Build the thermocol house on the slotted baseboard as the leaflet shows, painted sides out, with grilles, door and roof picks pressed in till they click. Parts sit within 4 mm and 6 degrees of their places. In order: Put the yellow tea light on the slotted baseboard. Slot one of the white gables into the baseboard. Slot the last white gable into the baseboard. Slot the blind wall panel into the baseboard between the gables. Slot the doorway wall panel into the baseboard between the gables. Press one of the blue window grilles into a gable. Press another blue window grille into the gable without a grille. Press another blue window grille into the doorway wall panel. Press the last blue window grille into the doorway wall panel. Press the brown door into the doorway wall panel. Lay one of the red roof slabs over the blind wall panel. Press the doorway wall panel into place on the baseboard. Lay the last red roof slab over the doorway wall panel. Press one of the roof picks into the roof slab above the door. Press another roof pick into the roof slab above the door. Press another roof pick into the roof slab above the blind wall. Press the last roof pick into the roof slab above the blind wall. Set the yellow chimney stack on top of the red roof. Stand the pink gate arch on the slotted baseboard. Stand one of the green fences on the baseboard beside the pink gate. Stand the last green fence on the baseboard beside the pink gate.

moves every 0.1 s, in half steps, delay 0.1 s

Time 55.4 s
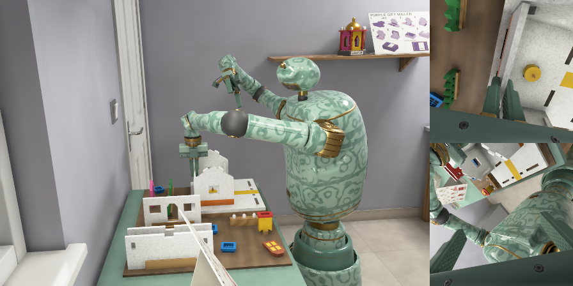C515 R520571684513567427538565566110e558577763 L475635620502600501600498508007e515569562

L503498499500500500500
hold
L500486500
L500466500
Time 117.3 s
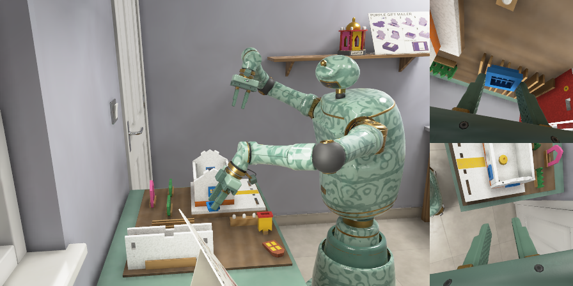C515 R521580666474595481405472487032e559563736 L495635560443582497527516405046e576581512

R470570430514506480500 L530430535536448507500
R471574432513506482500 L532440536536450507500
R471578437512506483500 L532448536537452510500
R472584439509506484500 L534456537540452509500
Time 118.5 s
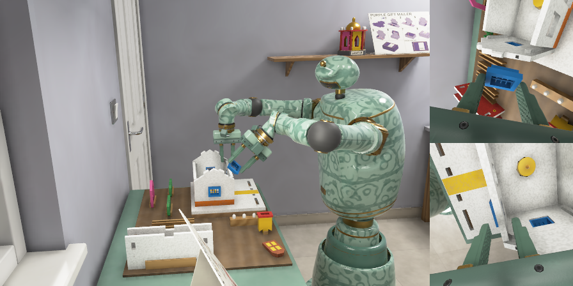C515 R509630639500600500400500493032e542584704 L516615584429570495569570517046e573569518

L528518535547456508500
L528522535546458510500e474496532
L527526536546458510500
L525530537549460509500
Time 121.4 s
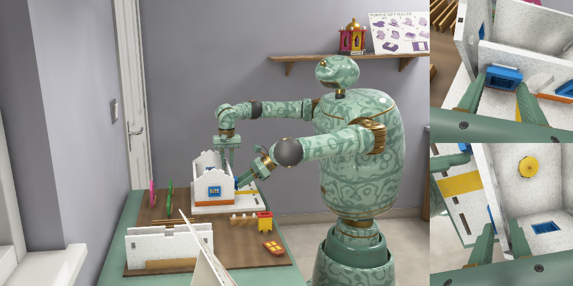C515 R509634639500600500400500493024e542586704 L516641606418556491490501599046e554589543

hold
R502498501500500500496 L502498501
hold
R502498501500500500496
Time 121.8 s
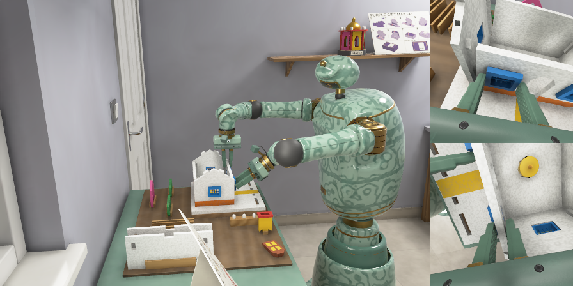C515 R509634639499600500400499493016e542586704 L515641606418556491490501599046e554589543

hold
R500500500500500500497
hold
R503500499500500500497
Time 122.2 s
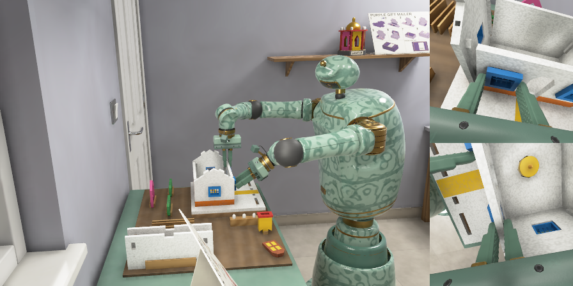C515 R509634639499600500400499493009e542586704 L515641606418556491490501599046e554589543

hold
L498500499
R500500500 L494500499
R500500500500500500497 L492498499
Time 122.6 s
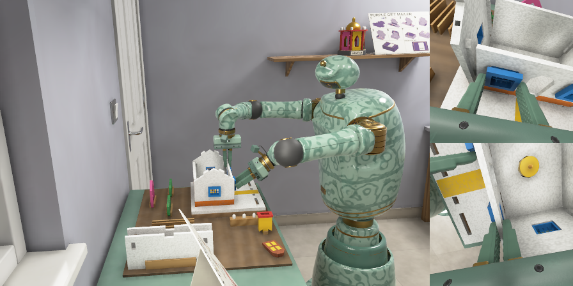C515 R509634639499600500400499493007e542586704 L515641606418556491490501599046e554589543

L494498499
R502500501500500500505
hold
L504498500
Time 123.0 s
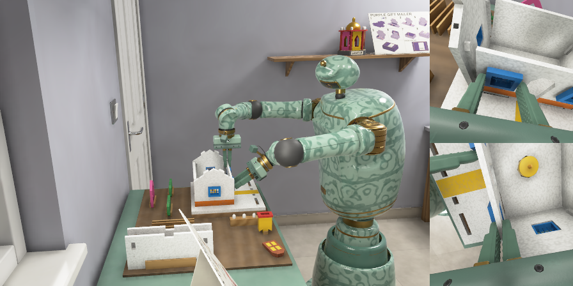C515 R509634639499600500400499494006e542586704 L514641606418557491490501599046e554589543

L508498501
hold
R500500500500500500500 L504498500
hold
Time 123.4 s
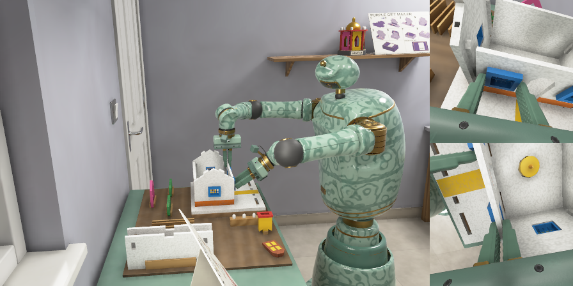C515 R509634639500600500400500493006e542586704 L514641606418556491490501599046e554589543

hold
L502500501500500500510
L502500501500500500505
hold
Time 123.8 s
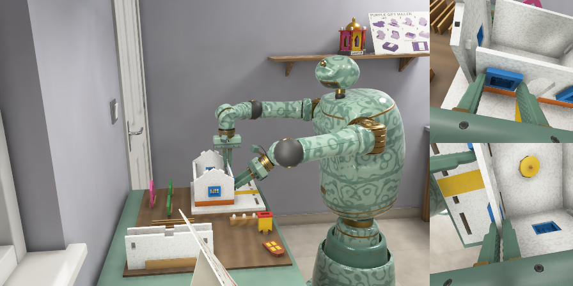C515 R509634639500600500400500493006e542586704 L514641606418556491490501599056e554589543

hold
hold
hold
R500500500500500500514 L500518500
L500536500e499518506
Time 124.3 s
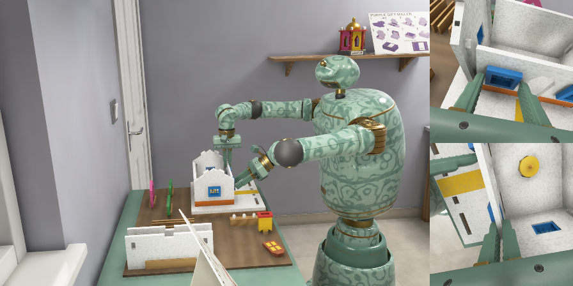C515 R509634639500600500400500493006e542586704 L514642606418556491490501599051e554590544

L500534500
R503498499 L500524500500500500505
L498512499
L496502500
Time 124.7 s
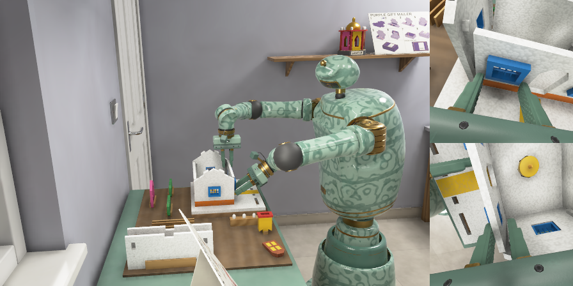C515 R509634639500600500400500493020e542586704 L514649606418557490490502599056e554593544

R500490500 L496500500
R502480501
R502466501
R502452501 L503498499
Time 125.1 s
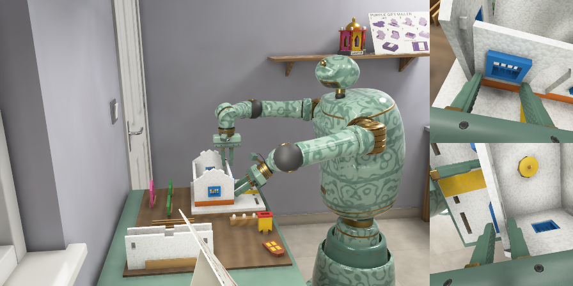C515 R509631639500600500400500493020e542583704 L513649606418557491490502599056e554593544

R503438503499500502500
R506428511497498503500 L504498500
R511418529494496508500
R516414542492496514500
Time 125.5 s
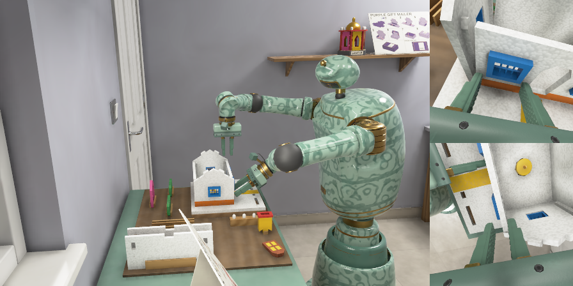C515 R510617641498600499400498492020e544574708 L514649606418557491490502599056e554593544

R521416551489496515500
R523420556488494517500 L504500502
R523424561487494518500
R524428563487494518540 L506496501
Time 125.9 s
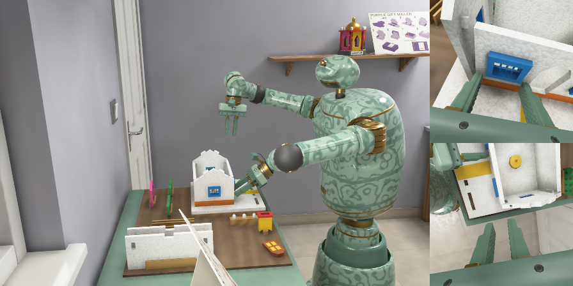C515 R514598653485598490402484489020e551568724 L514649606418557491490502599056e554594545

R524438559490494517540 L522484501
R522450554491494516540 L539474496496500498497e498484499
R520456548491496516540 L540472465482502485500e504462482
R519460546492496514540 L530476433467502472500e512446464
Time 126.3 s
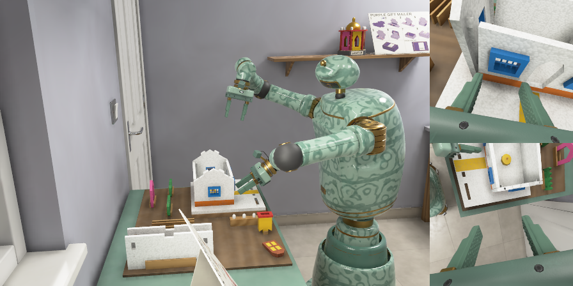C515 R519585666473594480406470487074e559567738 L520645605419558490491505599053e555589543

R517464540492496512521 L522480407460504462500
R517464540492496514500 L517484394456508456500
R519458546493496516500 L516488391460514451500
R521452551493496516500 L518490387467516448500
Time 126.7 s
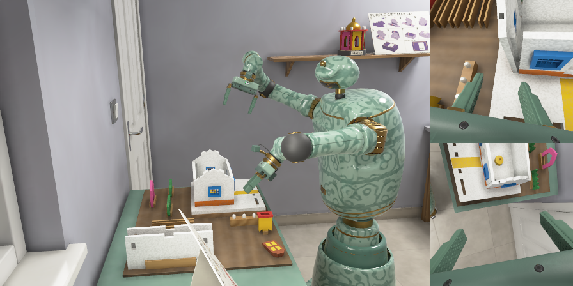C515 R522577675463589473410459487110e568568747 L525641585438575475503534594053e562579528

R516458542492496512500 L522492387474520445500
R511470529494498508500 L524494388483526444500
R507484514 L523496390492530446500
R503494503499500502500 L524498388500534447500
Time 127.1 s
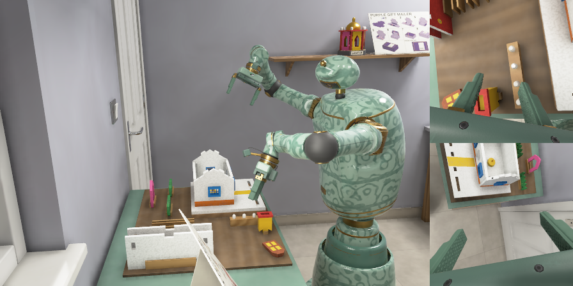C515 R525569684456584468414450487110e574569753 L530640561467590472535539585053e579578510

L526502393511540452500
L527506400518542460500
L525510410522544470500
R502498501 L523512420526544481500
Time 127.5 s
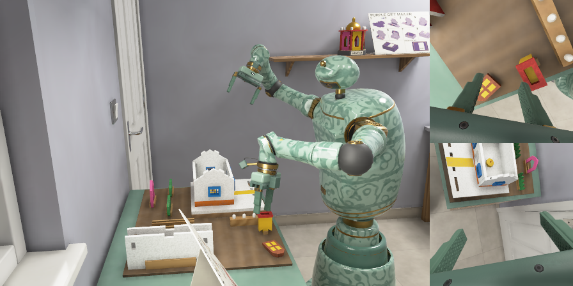C515 R525569684456584468415450487110e574569753 L536640539492599489569513571053e597583499

L520514432524538491500
L516516446522532501500
L517530453522532505500
L517546457520534509500
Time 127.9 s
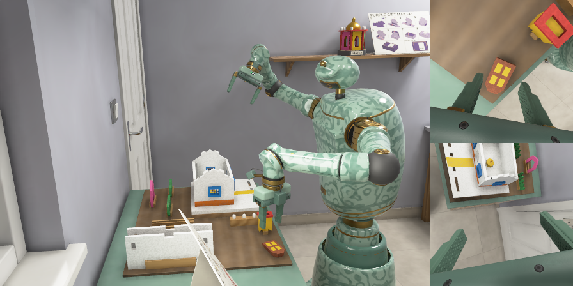C515 R525569684456584468414450487110e574569753 L540644525496599510587499550053e611587495

L509550475514522508500
L502542496
L498522504
L500506504
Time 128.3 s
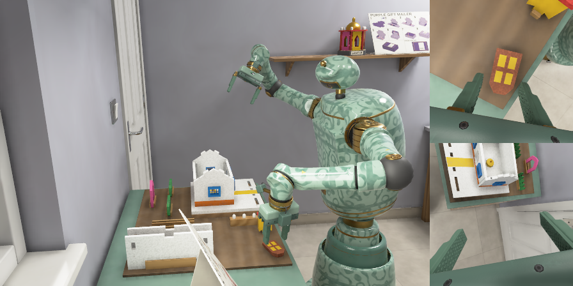C515 R525569684456584468414450487110e574569753 L542654520493598519592499539053e614589494

hold
hold
L503512508502500501500
L504526515504500502500
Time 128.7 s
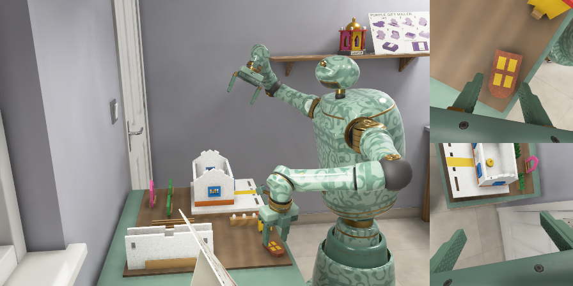C515 R525569684456584468414450487110e574569753 L542654521493598519592499539053e614589494

L502530514504500502500
L500526509
L500516504
hold
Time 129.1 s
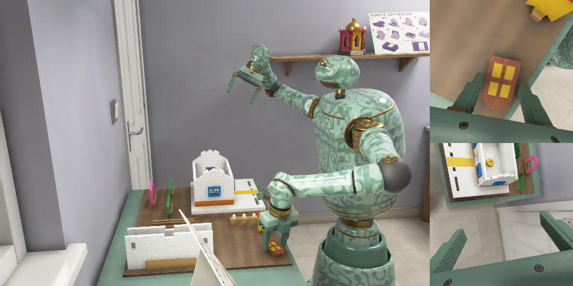C515 R525569684456584468414450487110e574569753 L542661523492598521592499539053e613590494

hold
L500498500500500500497
hold
L502498501500500500497
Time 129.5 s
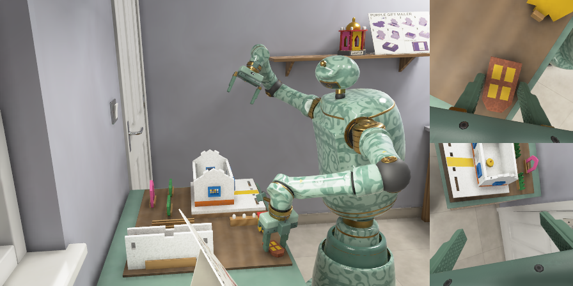C515 R525569684456584468414450487110e574569753 L542661523492598521592499539050e613590494

hold
L501500498500500500497
L500500500
L502500501500500500497
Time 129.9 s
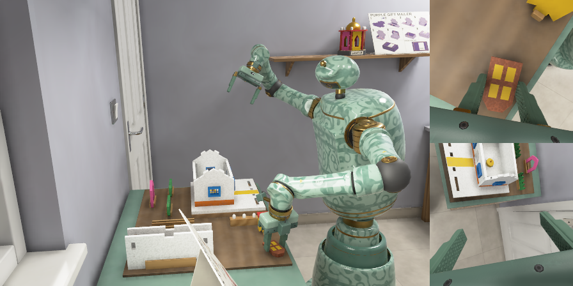C515 R525569684456584468414450487110e574569753 L542661523492598521592499539044e613590494

L502498501
L500498500500500500497
hold
L500500500500500500497
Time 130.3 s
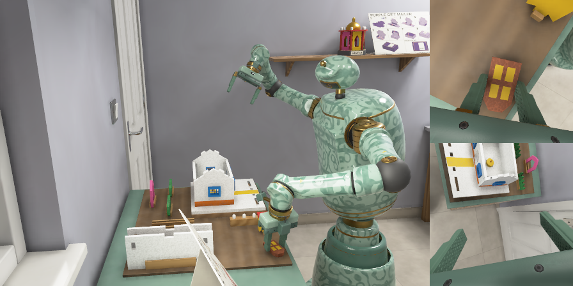C515 R525569684456584468414450487110e574569753 L542661524492598521592499539041e613590494

L503500499500500500497
L503500499500500500497
L500500500500500500497
L500500500500500500497
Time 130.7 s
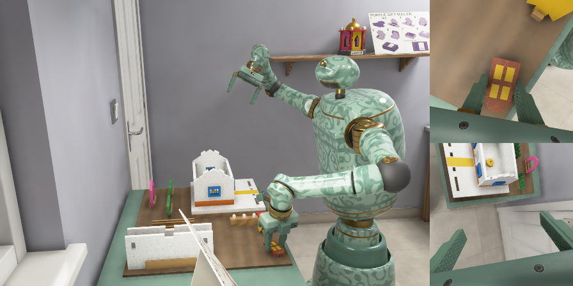C515 R525569684456584468414450487110e574569753 L542661523492598521592499539038e613590494

L500500500500500500497
L502500501500500500497
L502500501499500502497
L500500500500500500497
L500500500500500500497
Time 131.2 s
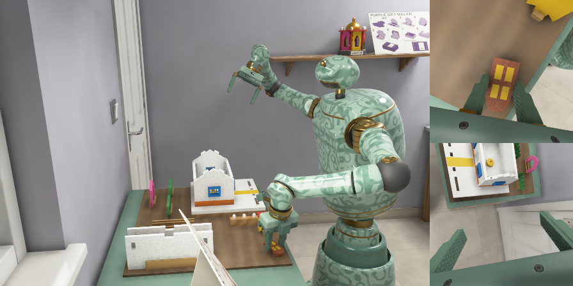C515 R525569684456584468414450487110e574569753 L542661523492598520592500539036e613590494

L500500500500500500497
L502498501500500500497
L502498501500500500497
L500498500500500500497
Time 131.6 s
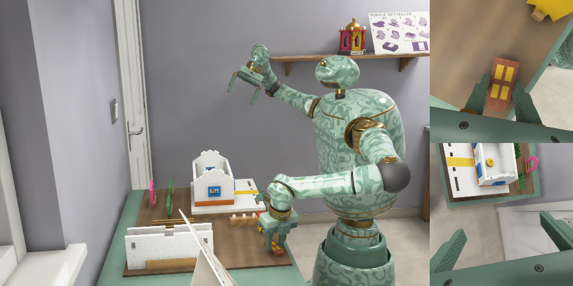C515 R525569684456584468414450487110e574569753 L542661524492598521592499539034e613590494

L500500500500500500497
L500500500500500500497
L502500501500500500497
R502502496501500498460 L502494501500500500497
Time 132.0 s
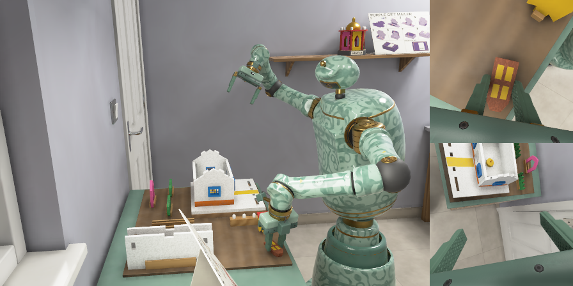C515 R525569684456584468414450487110e574569753 L542661524492598521592499539033e613591494

R498510479506502492460 L501474498500500500497
R494518460509504484460 L498448499499500502497
R492524450511506481462 L493424506498504504497
R490530449511506481500 L488410517497508507497
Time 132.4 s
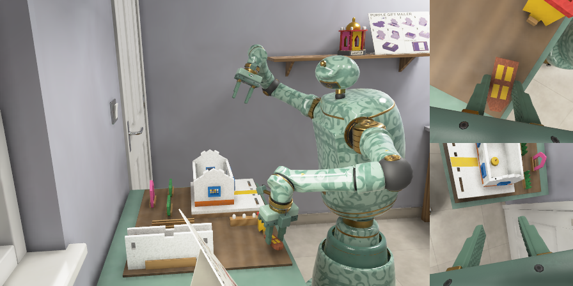C515 R524572676464590474409460487032e567565746 L541650524491598520593501537032e614589494

R482540443511506481500 L473410536494518517497
R477552435512506479500 L457416555492528527497
R472562430514506480500 L450422567490534533497e469480506
R470568430514506480500 L452426573487536534497
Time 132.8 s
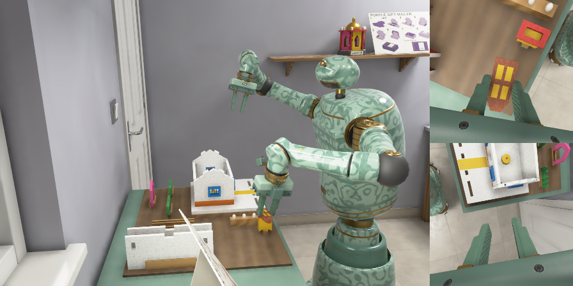C515 R519584662478596485404476488032e556564731 L533632535477596517596520519031e610585495

R469574431511506481500 L458432580484538536497
R471580437510506483500 L464442580481538537500
R474584440512504483500 L472456571483532532497
R477586444511504485500 L481468562483526528500
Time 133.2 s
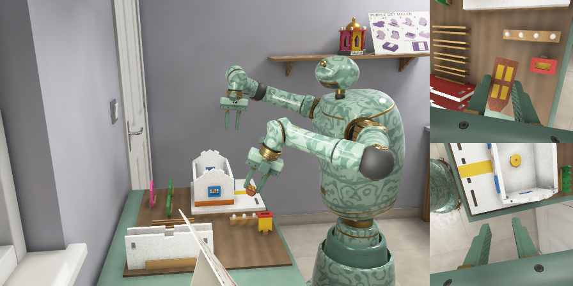C515 R514599650490599493401490490032e549567718 L525620550458590513590543491031e603583497

R480586452508504488500 L485478561481526527497
R485586465506504492500 L487482567478528530500
R491584481504502495500 L491488564479526528497
R495578491 L496494557480522524500
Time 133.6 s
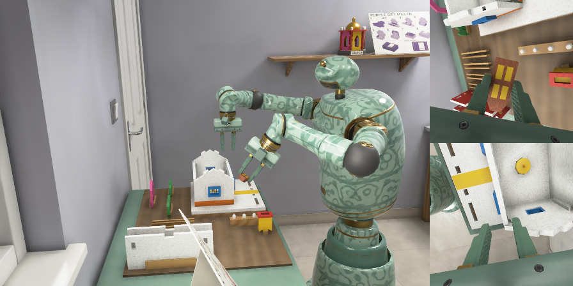C515 R510619640499600501400499493032e543575705 L521616563443581510575557466031e595581500

R499562497 L498500558476522524500
R500544500 L499506565472524527497
R502524501 L502508564473522525500
L504512559474518523500e448500538
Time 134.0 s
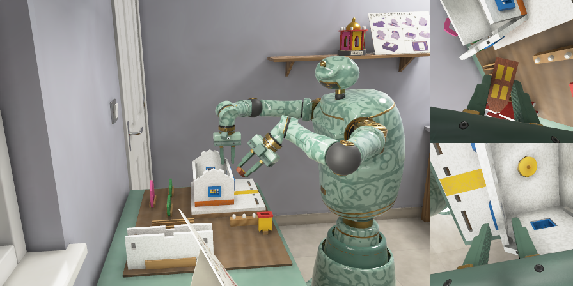C515 R509631639499600501400499493032e542584704 L520617578429570505554559440031e581582508

L505518562471518524500
L507524567469518525500
L508528565470516524497
L508530561470514522500
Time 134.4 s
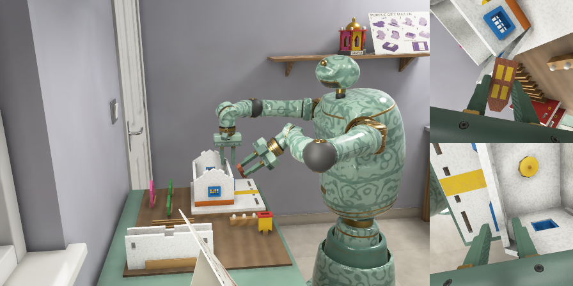C515 R509632639499600501400499493032e542584704 L521622592417556500534551421031e567585521

L512540567465514524500
L515548579458516529500
L515556584454514530500
L511558582455510528500
